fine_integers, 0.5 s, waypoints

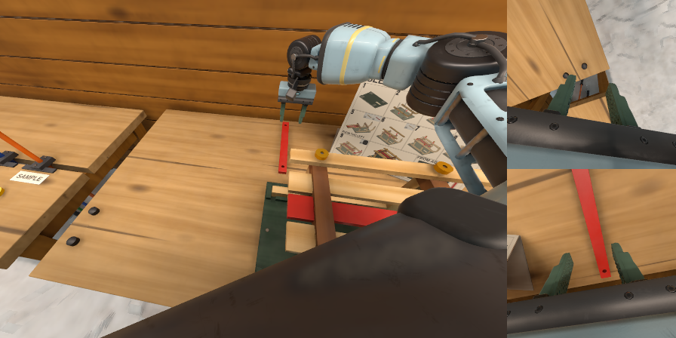R 644 -335 137, 0 0 -100, 50 87 0, 56. L 419 384 313, 0 0 -100, -42 91 0, 44. Base. Head -20 52. Camera 195 -26 514, 58 -21 -79, -34 -94 0
64392,-33470,13680,-8105,-30337,38,5621,41938,38430,31270,-6795,30649,37,4444,0,0,0,-3482,9080

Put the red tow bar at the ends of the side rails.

64555,-32728,5024,-7840,-30407,38,5621,41953,38428,31267,-6796,30650,36,4444,14,11,0,-3480,9080
